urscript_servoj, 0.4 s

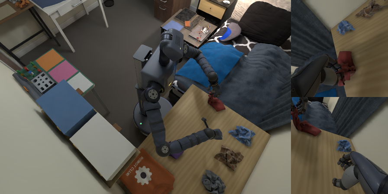R joints 68 49 -80 100 67 -49 13, 565 -155 113, 0 0 -100, 75 66 0, 45, tips 15 17 125, 21 77 126, 4 77 125, -13 78 122, -28 79 109. L joints 25 44 -39 123 29 -86 47, 464 196 79, -10 0 -99, -99 6 10, 0, tips 17 -44 122, 21 -59 125, 3 -51 126, -12 -50 122, -28 -52 109. Torso joints 721. Base. Camera 280 -610 1310, -24 37 -90, 87 49 -3
servoj([1.1843, 0.8549, -1.3987, 1.7512, 1.1679, -0.8618, 0.2218]) # right
rq_move(134) # right
set_thumb([0.015, 0.017, 0.125]) # right
set_index([0.021, 0.077, 0.126]) # right
set_middle([0.004, 0.077, 0.125]) # right
set_ring([-0.013, 0.078, 0.122]) # right
set_little([-0.028, 0.079, 0.109]) # right
servoj([0.4322, 0.7660, -0.6823, 2.1489, 0.5052, -1.5044, 0.8161]) # left
rq_move(255) # left
set_thumb([0.017, -0.044, 0.122]) # left
set_index([0.021, -0.059, 0.125]) # left
set_middle([0.003, -0.051, 0.126]) # left
set_ring([-0.012, -0.050, 0.122]) # left
set_little([-0.028, -0.052, 0.109]) # left
set_torso([0.721])
set_base([0.000, 0.000, 0.0000])

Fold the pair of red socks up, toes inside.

servoj([1.1840, 0.8542, -1.3987, 1.7487, 1.1694, -0.8609, 0.2197]) # right
set_thumb([0.015, 0.016, 0.125]) # right
set_index([0.021, 0.078, 0.125]) # right
servoj([0.4717, 0.7469, -0.6845, 2.1068, 0.5413, -1.5190, 0.7826]) # left
set_thumb([0.019, -0.070, 0.109]) # left
set_index([0.020, -0.045, 0.119]) # left
set_middle([0.005, -0.041, 0.120]) # left
set_base([0.000, 0.000, -0.0001])
